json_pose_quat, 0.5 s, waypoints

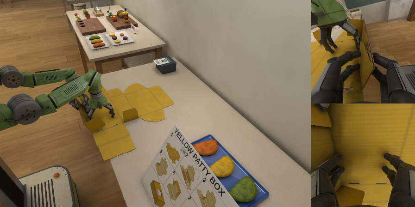R 523 -35 817, 0 1 -100, 100 1 0, 100, tips 18 -58 147, 18 58 146, -18 58 147, -18 -58 147. L 441 75 836, 5 -94 -34, -98 2 -21, 7, tips 18 11 144, 18 -12 143, -18 -14 144, -18 8 143. Base. Camera 428 -913 1618, 33 69 -65, 90 -44 0
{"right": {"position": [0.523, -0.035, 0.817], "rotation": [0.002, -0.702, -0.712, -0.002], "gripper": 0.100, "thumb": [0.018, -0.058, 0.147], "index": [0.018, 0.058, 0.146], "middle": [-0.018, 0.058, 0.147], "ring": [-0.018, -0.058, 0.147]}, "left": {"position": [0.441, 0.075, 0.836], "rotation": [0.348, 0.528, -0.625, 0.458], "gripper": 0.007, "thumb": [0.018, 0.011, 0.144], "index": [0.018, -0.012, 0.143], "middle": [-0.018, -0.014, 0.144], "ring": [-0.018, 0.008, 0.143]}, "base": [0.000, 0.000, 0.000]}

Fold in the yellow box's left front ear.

{"right": {"position": [0.521, -0.036, 0.805], "rotation": [0.013, -0.702, -0.712, -0.002], "middle": [-0.018, 0.065, 0.146], "ring": [-0.018, -0.052, 0.148]}, "left": {"position": [0.449, 0.080, 0.837], "rotation": [0.354, 0.534, -0.620, 0.453], "thumb": [0.018, 0.012, 0.144]}}
